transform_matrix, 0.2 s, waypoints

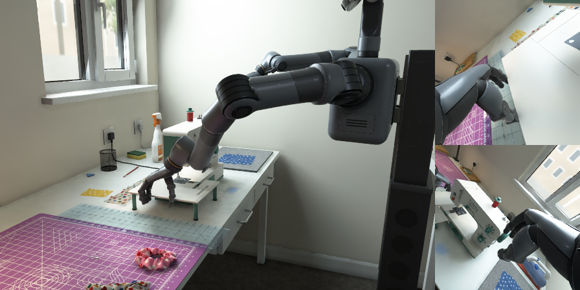R 588 -249 380, 16 8 -98, 86 48 18, 39, tips 17 19 124, 26 74 125, 6 75 125, -13 40 67. L 652 289 71, -1 1 -100, -97 -26 1, 72, tips 16 -2 124, 28 -92 125, 6 -91 124, -17 -91 121. Base. Camera -88 1226 549, 47 -85 -23, -88 -48 1
right matrix: -0.492 0.856 0.159 0.588 0.871 0.485 0.083 -0.249 -0.006 0.179 -0.984 0.380; gripper: 0.039; thumb: 0.017 0.019 0.124; index: 0.026 0.074 0.125; middle: 0.006 0.075 0.125; ring: -0.013 0.040 0.067
left matrix: 0.260 -0.966 -0.010 0.652 -0.966 -0.260 0.009 0.289 -0.011 0.008 -1.000 0.071; gripper: 0.072; thumb: 0.016 -0.002 0.124; index: 0.028 -0.092 0.125; middle: 0.006 -0.091 0.124; ring: -0.017 -0.091 0.121
base: 0.000 0.000 0.000

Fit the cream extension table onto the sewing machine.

right matrix: -0.492 0.856 0.159 0.588 0.871 0.484 0.084 -0.250 -0.005 0.180 -0.984 0.379; middle: 0.006 0.074 0.125
left matrix: 0.256 -0.967 -0.012 0.653 -0.967 -0.256 0.008 0.285 -0.011 0.009 -1.000 0.070; gripper: 0.064; thumb: 0.017 -0.010 0.124; index: 0.028 -0.089 0.125; middle: 0.006 -0.088 0.124
base: 0.000 0.000 0.001
